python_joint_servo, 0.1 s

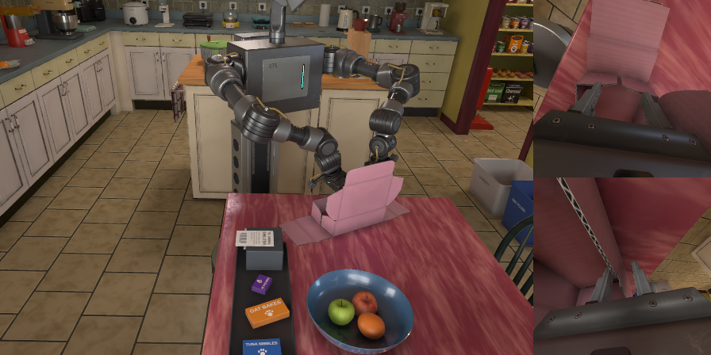R joints 81 8 -109 91 -45 -7 82, 485 50 38, 3 42 -91, -100 6 0, 34. L joints 91 13 -114 81 -67 3 65, 565 132 74, 3 0 -100, 100 -7 3, 70. Torso joints 715. Base. Camera 1457 -845 832, -76 44 -48, 49 87 3
right.servo_j([1.412, 0.140, -1.905, 1.580, -0.779, -0.116, 1.436])
right.gripper.move(0.034)
left.servo_j([1.595, 0.222, -1.987, 1.422, -1.161, 0.060, 1.138])
left.gripper.move(0.070)
torso.move(0.715)
base.move(0.000, 0.000, 0.000)

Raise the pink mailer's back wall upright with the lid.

right.servo_j([1.501, 0.164, -1.855, 1.653, -0.860, -0.076, 1.489])
right.gripper.move(0.024)
left.servo_j([1.572, 0.208, -2.000, 1.369, -1.152, 0.087, 1.104])
torso.move(0.714)
